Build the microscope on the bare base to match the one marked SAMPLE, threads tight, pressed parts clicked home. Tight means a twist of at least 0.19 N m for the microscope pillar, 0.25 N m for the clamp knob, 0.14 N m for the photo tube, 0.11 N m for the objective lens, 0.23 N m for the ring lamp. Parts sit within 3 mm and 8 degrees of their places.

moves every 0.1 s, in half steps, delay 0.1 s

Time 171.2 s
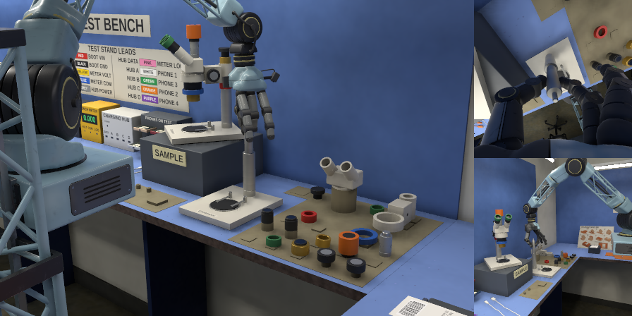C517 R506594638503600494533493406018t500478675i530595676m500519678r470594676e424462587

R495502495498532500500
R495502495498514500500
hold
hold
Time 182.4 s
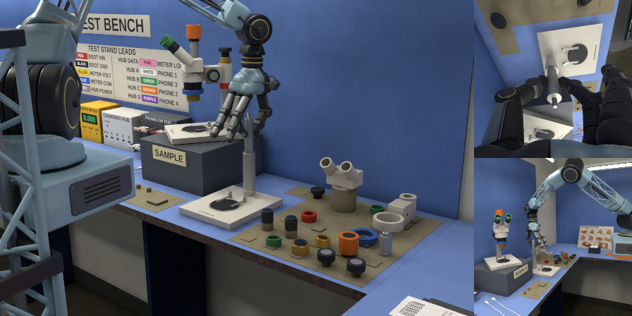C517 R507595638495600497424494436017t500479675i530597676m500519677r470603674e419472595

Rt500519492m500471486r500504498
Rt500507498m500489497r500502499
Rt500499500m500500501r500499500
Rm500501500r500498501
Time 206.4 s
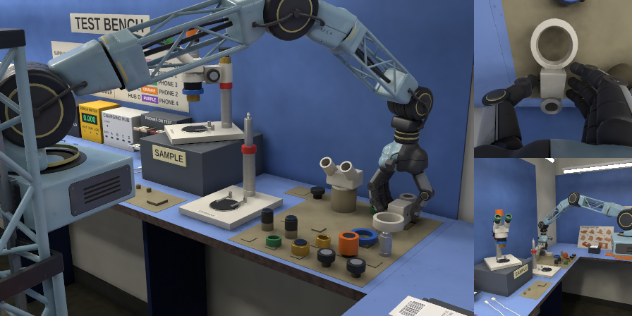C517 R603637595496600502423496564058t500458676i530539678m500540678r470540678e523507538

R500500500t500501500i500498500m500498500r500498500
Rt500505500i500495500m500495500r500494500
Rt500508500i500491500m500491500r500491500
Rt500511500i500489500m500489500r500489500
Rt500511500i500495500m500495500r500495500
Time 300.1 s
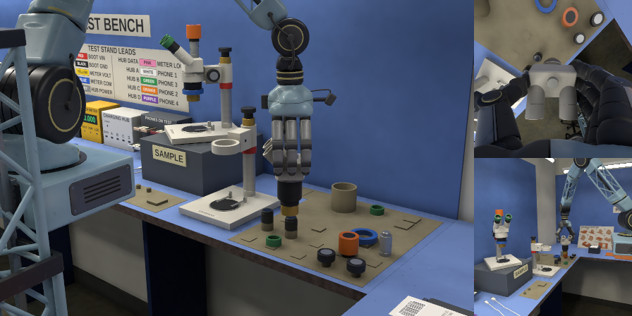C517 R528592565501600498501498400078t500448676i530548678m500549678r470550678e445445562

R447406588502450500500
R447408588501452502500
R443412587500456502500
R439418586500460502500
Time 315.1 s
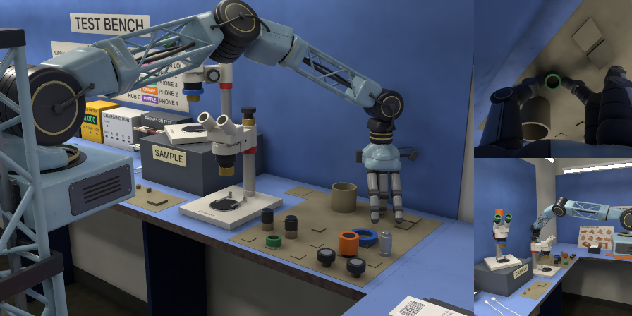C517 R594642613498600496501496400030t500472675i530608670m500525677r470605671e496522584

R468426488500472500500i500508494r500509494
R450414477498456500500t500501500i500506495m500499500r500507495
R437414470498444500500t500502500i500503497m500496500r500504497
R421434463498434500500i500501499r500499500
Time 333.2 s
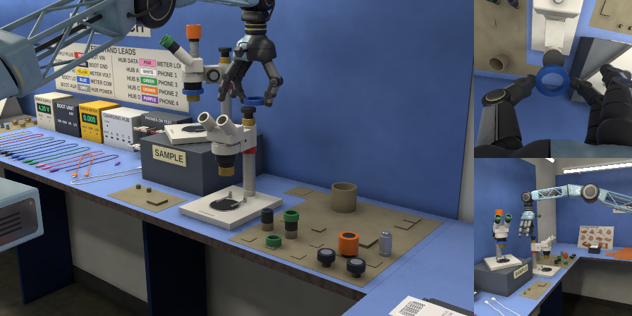C517 R511575646497600501416497554059t500457676i530595676m500539678r470595676e452502547

R499504496515500491500
R498496493520500486500
R498498493525500484500
R497502495527500482500
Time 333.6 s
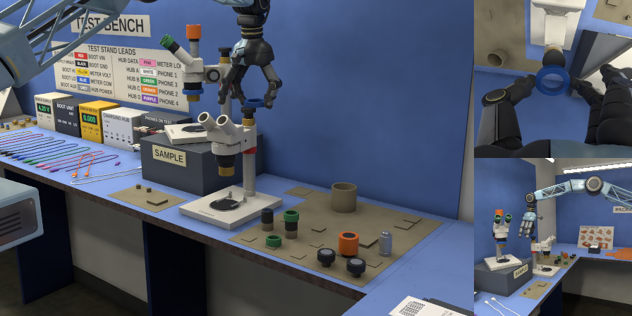C517 R511576646505599513416497554059t500457676i530595676m500539678r470595676e450484538

R496502493532500479500
R496500491534500478500
R496500491537500476500
R496504493539500475500
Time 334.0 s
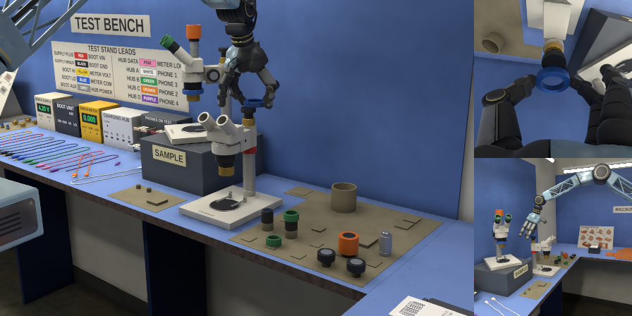C517 R511576645518593532416497554059t500457676i530595676m500539678r470595676e447471530

R496504493539500475500
R496504493539500475500
R498506493539500475500
R495508495540500473500
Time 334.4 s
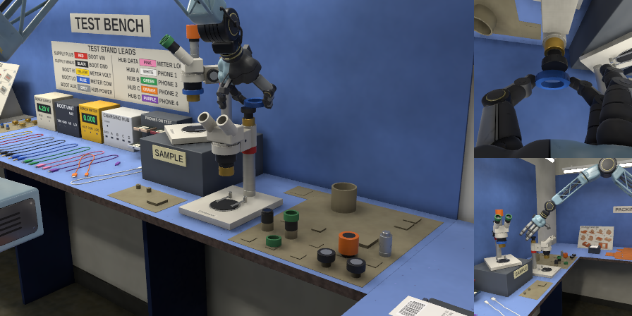C517 R511577644533577555416497554058t500457676i530595676m500539678r470595676e441460523

R497506495540500473500e464494522
R495508497540500473500
R501508494537500474500
R501508496533500477500
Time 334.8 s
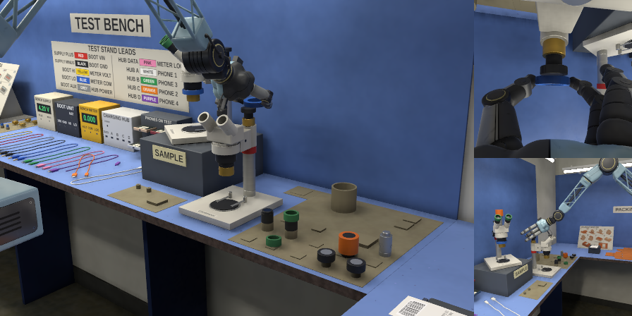C517 R511577644545552573416498554058t500458676i530595676m500539678r470595676e434458526

R501506496527500482500
R500506498520498486500
hold
hold
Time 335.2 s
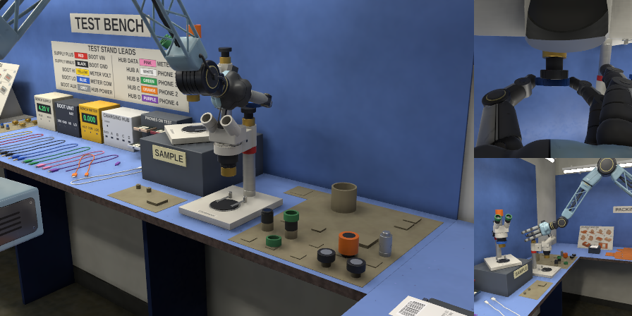C517 R510577643549538579416498554058t500458676i530595676m500538678r470595676e433461530

hold
hold
R504494501t500510498m500486497
R500482498508500494500t500512498m500482496
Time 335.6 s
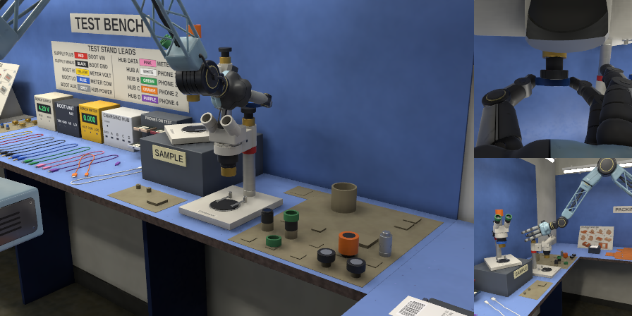C517 R511577643549538578416498554058t500458676i530595676m500539678r470595676e433461530

R487478484507504496500
R466480465505510497500
R439488441502518499500
R419494422500524498500
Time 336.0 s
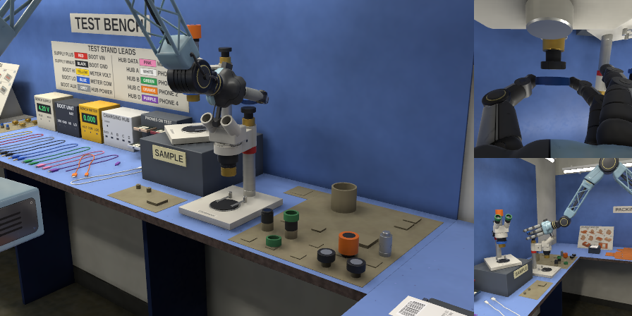C517 R507573638553534577418498557058t500458676i530595676m500539678r470595676e429458529

R405500410500528500500
R403500403500532500500
R400502407500534500500
R399500419500536500500t500511498m500483496e406476495
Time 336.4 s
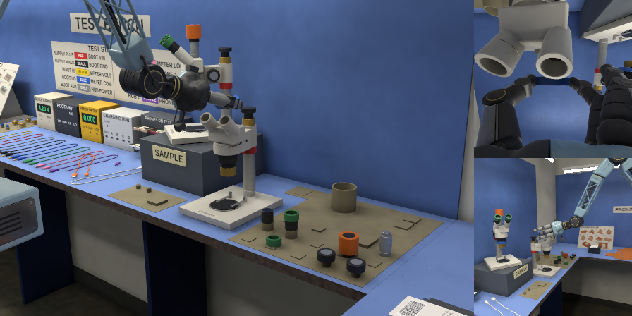C517 R486572617569534564432498573058t500458676i530595676m500539678r470595676e407447526

R407500450500538500500e416490506
R420502480498538500500
R426504498498536500500
R429514505500538500500e448526536
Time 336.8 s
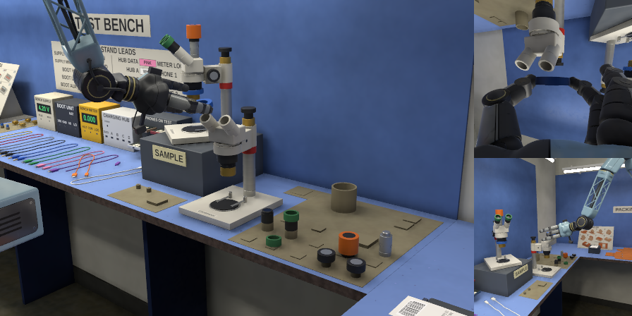C517 R471572609581534548449498586058t500458676i530595676m500539678r470595676e395446527

R435530512500544500500e459544556
R458562518500544500500
R488594524500536500500
R514616520500530500500
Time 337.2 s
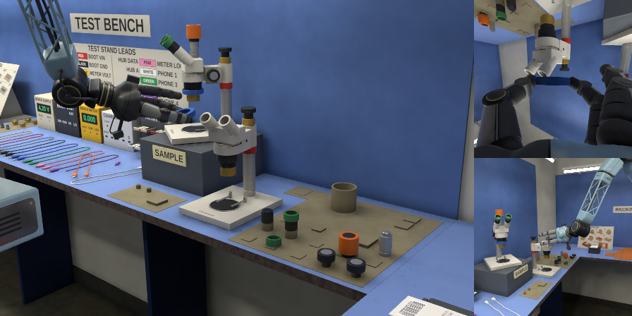C517 R461580611591533524475498597058t500458676i530595676m500539678r470595676e386453537

R531620518500526500500
R533620517500524500500
R533620517500522500500
R533616515500520500500
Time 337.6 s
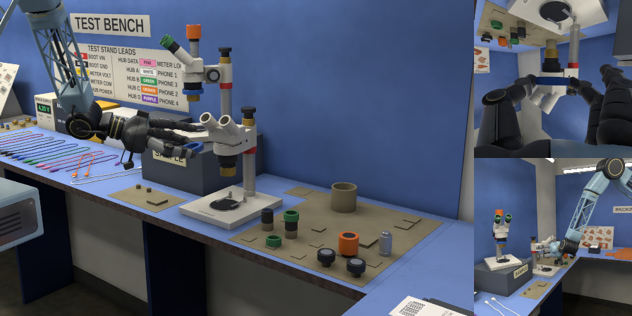C517 R467605614594532506494498600058t500458676i530595676m500539678r470595676e388476556

R536602513500518500500
R541578510500514500500
R553542503501508502500
R562514499
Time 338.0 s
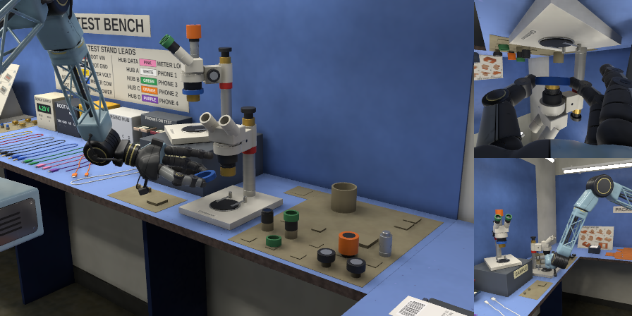C517 R474624617595532494506499600058t500458676i530595676m500539678r470595676e394498567

R567498496
R561498497
R546498497
R527498499
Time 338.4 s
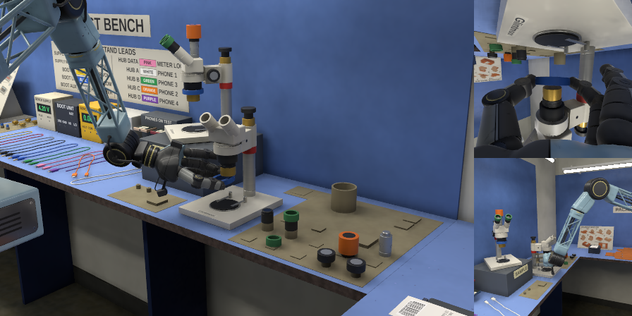C517 R487624616594533494507498600058t500458676i530595676m500539678r470595676e401500567

R511498499
hold
hold
hold
hold
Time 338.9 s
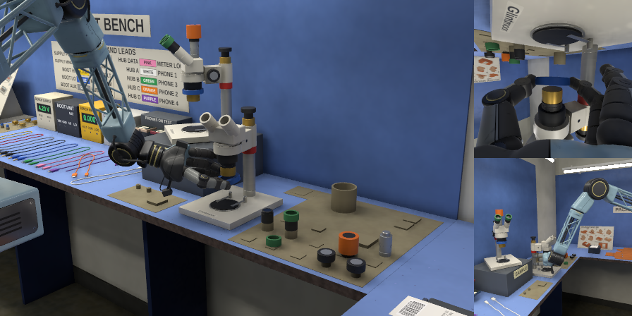C517 R489624616594533495506498600058t500458676i530595676m500539678r470595676e403500567

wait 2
R500494498500496508500
R502488499500490515500
R503484497501488519500
R501488496499488518500
R500490500500492515500
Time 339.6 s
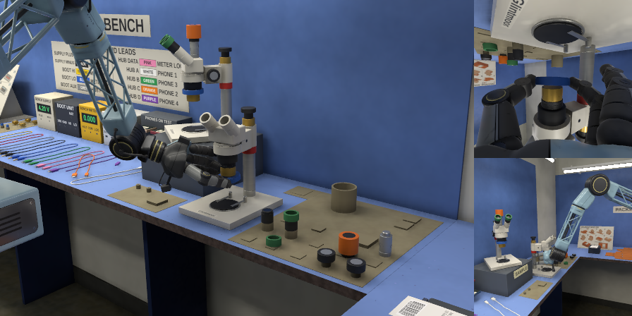C517 R490623616591540500501498600058t500458676i530595676m500539678r470595676e405493564

R502494500500498506500
hold
R500500500
hold
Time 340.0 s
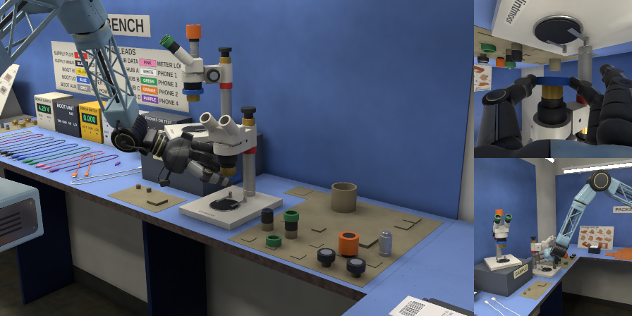C517 R490622616589546502498498600058t500458676i530595676m500539678r470595676e407489561

R501496496
R499498498
R498498500
R498498501
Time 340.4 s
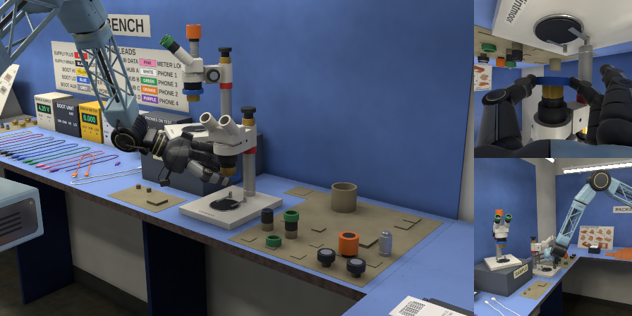C517 R490621615589546502498498600058t500458676i530595676m500539678r470595676e407488561

R500496502
R500494502
R500494500
R500496498
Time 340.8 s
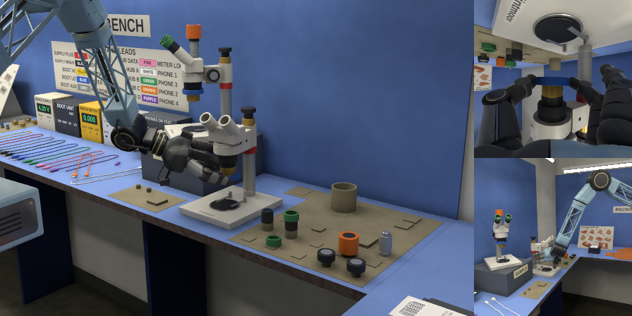C517 R489621616589546502498498600058t500458676i530595676m500539678r470595676e407488561

hold
R500498500
hold
hold
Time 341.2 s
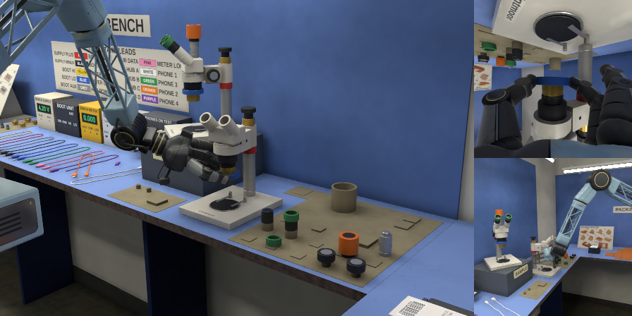C517 R489620616589546502498498600058t500458676i530595676m500539678r470595676e407488561

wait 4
R502490500e495492497
R502482500500500502500e496484493
R502476500
R502480499500500502500
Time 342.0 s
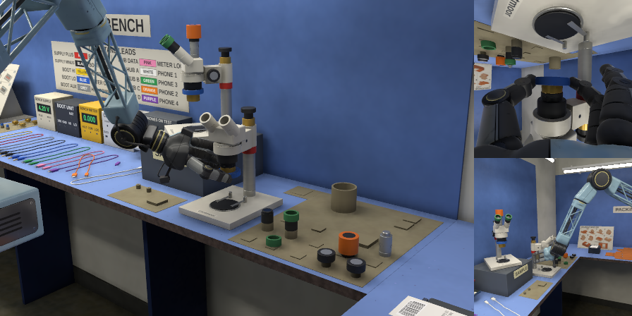C517 R490618616589546502498498600058t500458676i530595676m500539678r470595676e407486560

R502488499
R500494500
R500498500
R500498500
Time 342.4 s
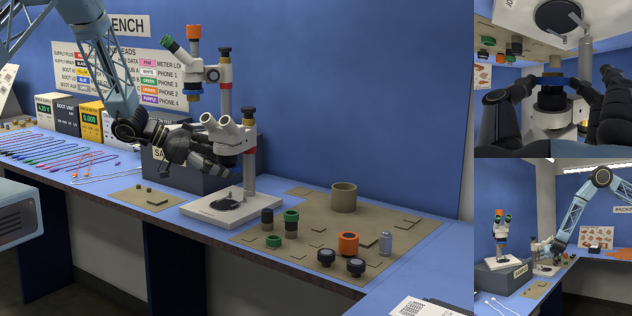C517 R490616616588547502498499600058t500458676i530595676m500539678r470595676e407484559

hold
R500498498
R500498498
R500498500
hold
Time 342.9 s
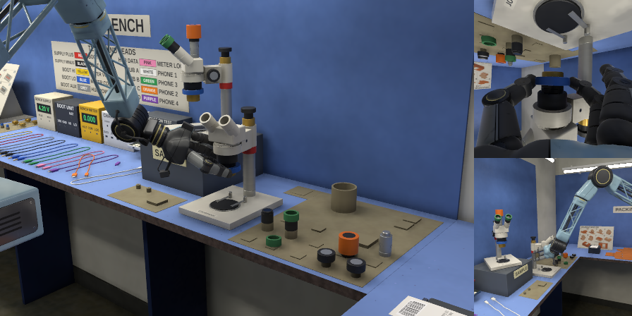C517 R490615616588547502498499600058t500458676i530595676m500539678r470595676e407483558

R498498501
R500494500
R500490500
hold
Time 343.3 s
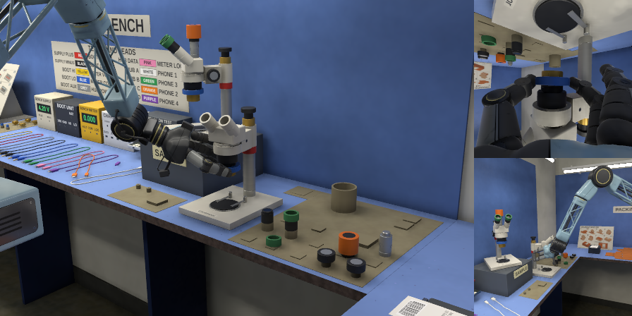C517 R490615616588547502498499600058t500458676i530595676m500538678r470595676e407483558

hold
hold
hold
R500494498
R500490498
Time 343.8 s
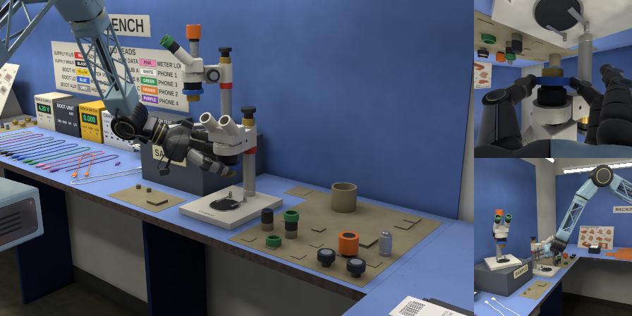C517 R490614616588547502498499600058t500458676i530595676m500538678r470595676e407483558

R500490498
R500492500
hold
R500494500
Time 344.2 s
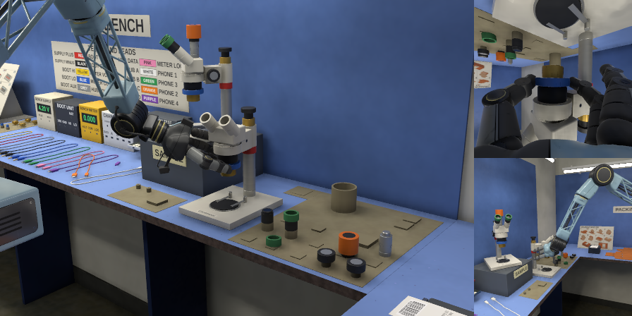C517 R490613616588547502498499600058t500458676i530595676m500538678r470595676e407481557

hold
hold
hold
R500496498500492500500
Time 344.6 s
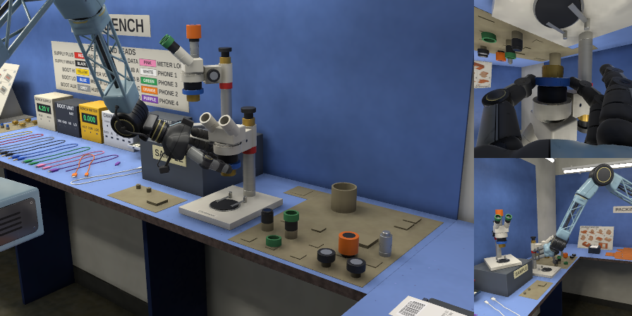C517 R490613616588547502498499600058t500458676i530595676m500538678r470595676e407481557

R500496498500482500500
R500496494500470500500e469476490
R500496494500460498500e450476494
R498496493500456498500e450480496
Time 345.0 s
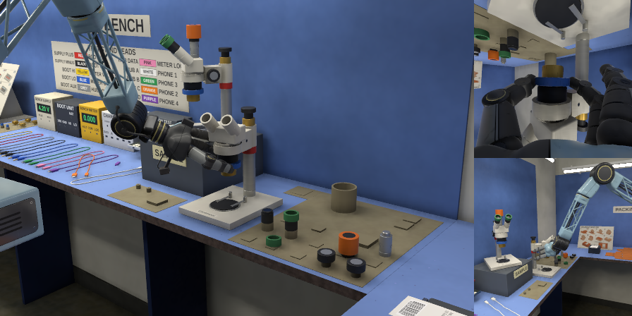C517 R490612615587547512487499599058t500458676i530595676m500538678r470595676e405479556

R500496494500458500500
R502496492500460500500
R504498493500462500500
R504498493500460500500
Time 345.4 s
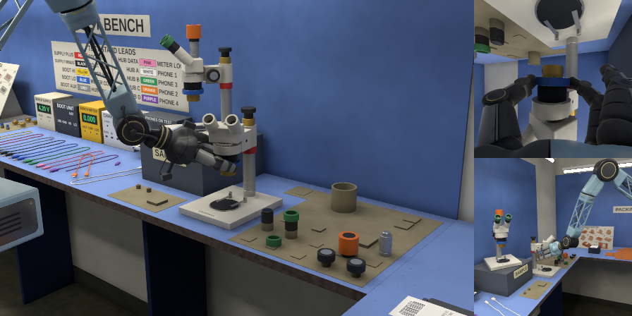C517 R490612615580547537459499591058t500457676i530595676m500538678r470595676e401474554

R503496495500460500500
R503498495500458500500
R503498497500458498500
R505496497500454498500
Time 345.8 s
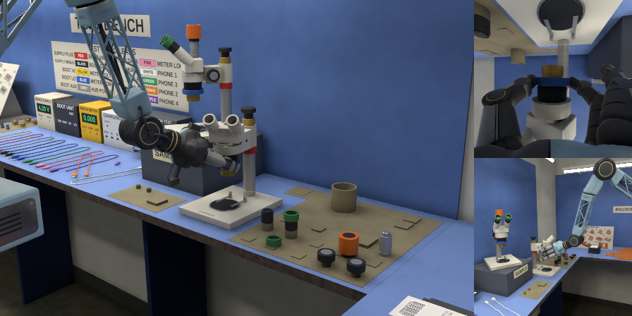C517 R491612614567548556436499577058t500457676i530595676m500538678r470595676e413471548

R505496497500452500500t500513498m500482496
R507496498500452500500
R507496498502452500500
R504496499502450500500
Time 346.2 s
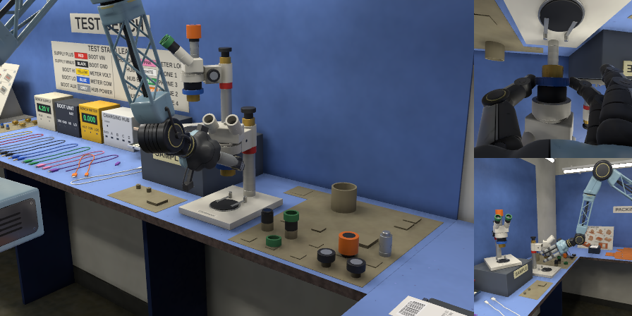C517 R491613613544548576414500550058t500457676i530595676m500538678r470595676e432470539

R506496500502450500500
R506496500500450500500t500512498m500483497
R508496500500450500500
R508496500502448500500e557524477
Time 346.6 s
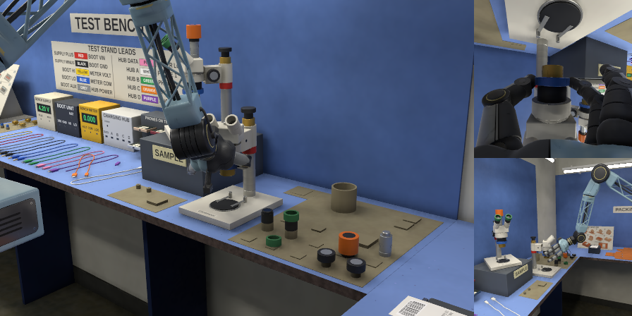C517 R491613613520548585403500523058t500457676i530595676m500538678r470595676e443471533

R508496502502448500500t500511498m500484497
R506498501502450500500t500507499m500490498
R506496501502460500500t500502500m500498500
R504498501502476500500t500499500m500501500
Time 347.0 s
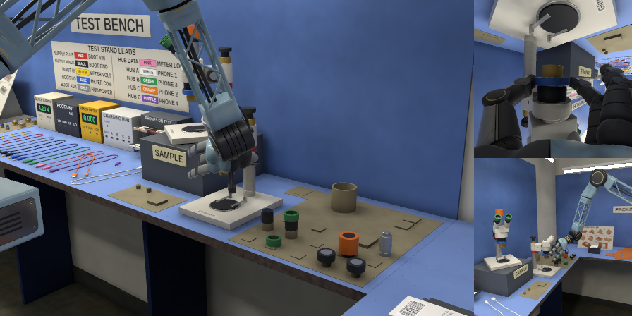C517 R492613614487548587401500485058t500457676i530595676m500538678r470595676e455477529

R500498502500498500500
R495498503500516500500t500499500
R493498502502534500500t500499500m500500499
R494498500502548500500t500496500m500503500e472470497
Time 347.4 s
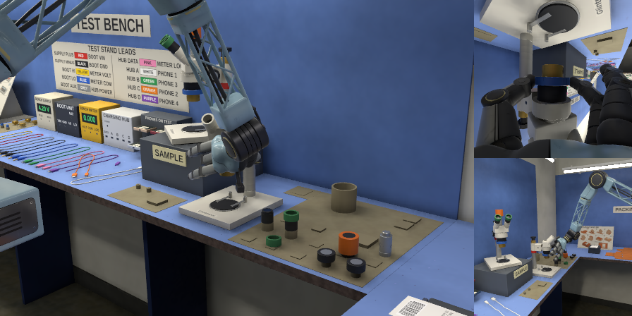C517 R492612614485548587401499484061t500456676i530595676m500540679r470595676e454477529

R492500498500552500500t500494500i500512494m500507500r500512494
R492500500500550500500t500495500i500517491r500517491
R493502502500548500500t500499500i500521487m500503500r500521487
R493502502498548500500i500518487r500515489
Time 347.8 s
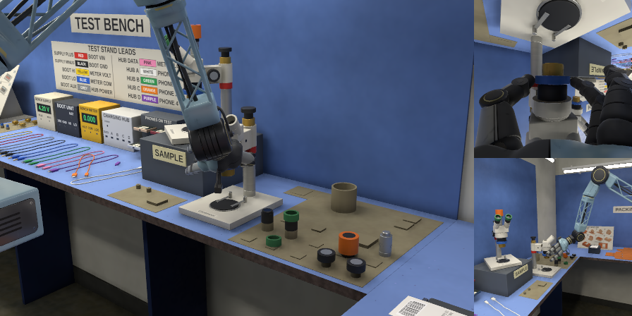C517 R491612614517547587402499520072t500451676i530607670m500546678r470607670e444471532

R494500500499550498500r500513490
R494500500499550498500i500508493r500509493
R493502502500548500500i500505496r500506495
R497500503500548500500
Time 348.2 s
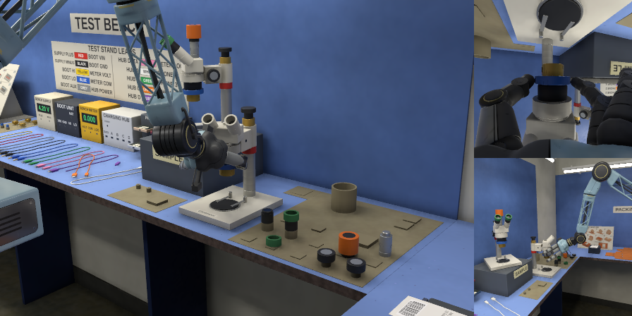C517 R491612614541547578412499547071t500452676i530621660m500546678r470622659e434469538

R495502503500550500500r500501499
R495502505499548498500
R495502503499546498500
R497500503498546500500
